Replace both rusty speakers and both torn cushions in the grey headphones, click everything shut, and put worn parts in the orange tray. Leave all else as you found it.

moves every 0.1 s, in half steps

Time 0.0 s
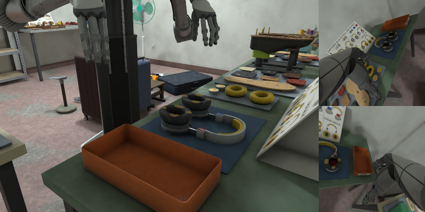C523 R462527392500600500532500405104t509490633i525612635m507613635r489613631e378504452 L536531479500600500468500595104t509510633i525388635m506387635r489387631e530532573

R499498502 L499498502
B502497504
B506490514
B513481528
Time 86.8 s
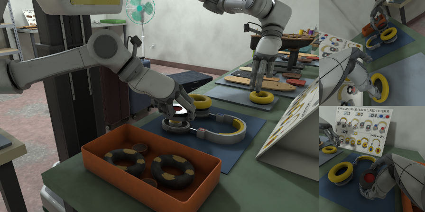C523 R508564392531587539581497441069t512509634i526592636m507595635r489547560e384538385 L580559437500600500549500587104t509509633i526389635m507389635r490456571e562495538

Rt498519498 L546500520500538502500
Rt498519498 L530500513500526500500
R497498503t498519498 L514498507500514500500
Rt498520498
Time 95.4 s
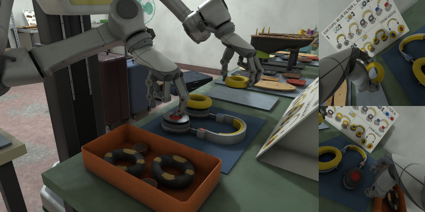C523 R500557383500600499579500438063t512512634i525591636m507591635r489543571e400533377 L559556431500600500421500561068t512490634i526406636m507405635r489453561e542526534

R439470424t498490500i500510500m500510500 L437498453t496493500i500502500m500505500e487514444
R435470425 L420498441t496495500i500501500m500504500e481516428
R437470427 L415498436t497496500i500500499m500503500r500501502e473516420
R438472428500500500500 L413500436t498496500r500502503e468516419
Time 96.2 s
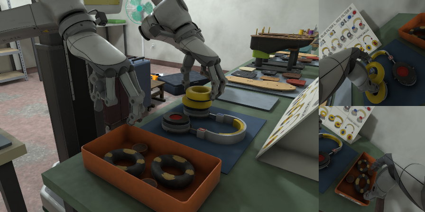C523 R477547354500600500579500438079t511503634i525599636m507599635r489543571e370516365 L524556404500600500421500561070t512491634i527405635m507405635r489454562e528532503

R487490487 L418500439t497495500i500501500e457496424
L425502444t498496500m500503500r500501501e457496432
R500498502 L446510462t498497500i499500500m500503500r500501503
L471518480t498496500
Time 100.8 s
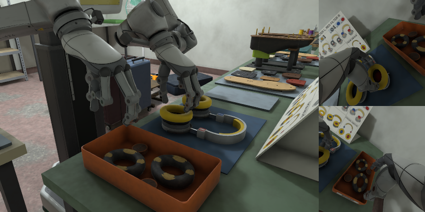C523 R476546353500600500579500438079t511503634i525599636m507599635r489543571e369514365 L509559393500600500421500562059t512487634i526412635m507413635r489456571e519532489

Lt500499500m500501500r501500500
L499504502t500497500i500502500m500501500r501500500
L499512502t500501500m500499500r500500501
L500518502t500500501r499500500
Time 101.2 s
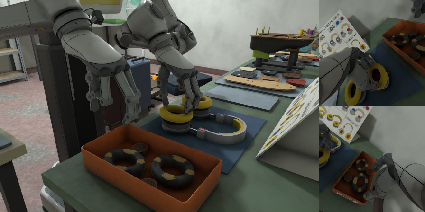C523 R476546353500600499579500438079t511503634i525599636m507599635r489543571e369514365 L509561393500600500421500562055t513485634i526413635m507415635r490456572e518533489

L501518504t500501500
L499520504t500499500
Lm500498501
hold
hold
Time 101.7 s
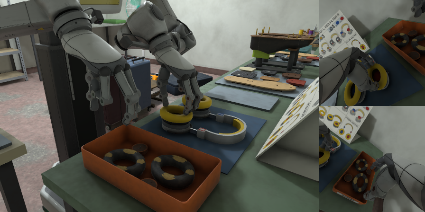C523 R476546353500600499579499438079t511503634i525599636m507599635r489543571e369514365 L509561393500600500421500562056t513486634i525413635m506415634r489456571e518533489

Li500499500m501496502
L499508504t500502500i500496500m501493502
L499498504t500503500m501492502
L501484504m501492502
L504472507t500501500i500500501
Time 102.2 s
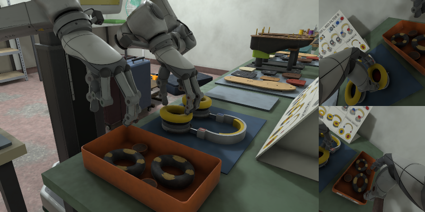C523 R476546353500600500579500438079t511503634i525599636m507599635r489543571e369514365 L509560393500600500421500562063t512488634i525410635m507408636r489456571e518533489

L519466528t499503500i500497500m500497499
L538470555t499506500i500494500m499496499e537498543
L553476576t499508500i500492500m499495499e546500565
L562480586e545502576
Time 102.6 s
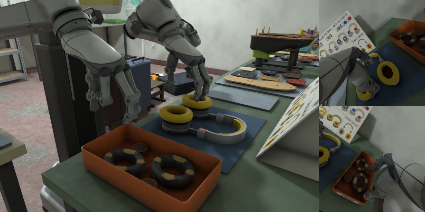C523 R476546353500600500579500438079t511503634i525599636m507599635r489543571e369514365 L514554400500600500421500562071t512492634i526405635m507404635r489456571e525533497

L564482589e542500582
L564480588e541496585
L564482588e537492588
L564482588e533488589
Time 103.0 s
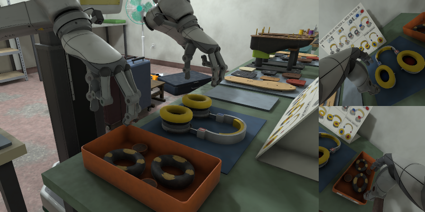C523 R476546353500600500579500438079t511503634i525599636m507599635r489543571e368514365 L530550421499600500421500562079t511496634i526402636m507401635r489456571e533533516

L564482586e529486588
L558484581e526484584
L546486563e520484567
L531490544e513486546
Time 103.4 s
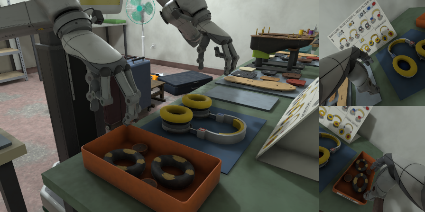C523 R476546353500600500579500438079t511503634i525599636m507599635r489543571e368514365 L542547437499600500421500562079t511496634i526401636m507401635r489456571e539529534

L514494523
hold
L500498502
hold
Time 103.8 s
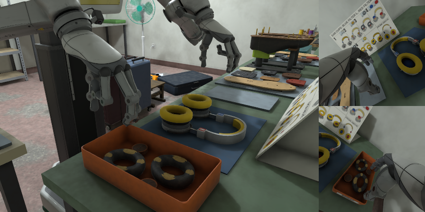C523 R476546353500600499579500438079t511503634i525599636m507599635r489543571e368514365 L544546440499600500421499562079t511496634i526401636m507401635r489456571e539528537

hold
hold
hold
hold
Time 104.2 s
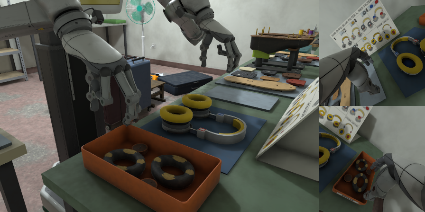C523 R476546353500600499579500438079t511503634i525599636m507599635r489543571e368514365 L544546440499600500421499562079t511496634i526401636m507401635r489456571e539528537

hold
hold
hold
hold
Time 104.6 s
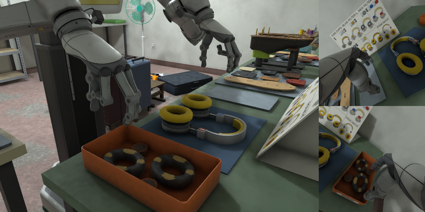C523 R476546353500600499579500438079t511503634i525599636m507599635r489543571e368514365 L544546440499600500421499562079t511496634i526401636m507401635r489456571e539528537

done
